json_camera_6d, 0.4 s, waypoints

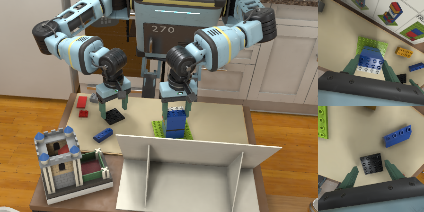R -160 16 1364, -6 76 64, -80 35 -49, 77. L 56 27 1259, -4 76 65, -98 9 -17, 63. Base. Camera 956, 5 -76 -65
{"right": {"position": [-0.160, 0.016, 1.364], "rotation": [0.604, 0.541, -0.585, -0.795, 0.354, -0.492], "gripper": 0.077}, "left": {"position": [0.056, 0.027, 1.259], "rotation": [0.188, 0.643, -0.743, -0.981, 0.091, -0.170], "gripper": 0.063}, "base": [0.000, 0.000, 0.000]}

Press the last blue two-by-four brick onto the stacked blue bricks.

{"right": {"position": [-0.160, 0.018, 1.364], "rotation": [0.603, 0.542, -0.584, -0.795, 0.355, -0.492], "gripper": 0.077}, "left": {"position": [0.055, 0.035, 1.266], "rotation": [0.189, 0.648, -0.738, -0.981, 0.095, -0.168], "gripper": 0.053}, "base": [0.000, 0.000, 0.000]}
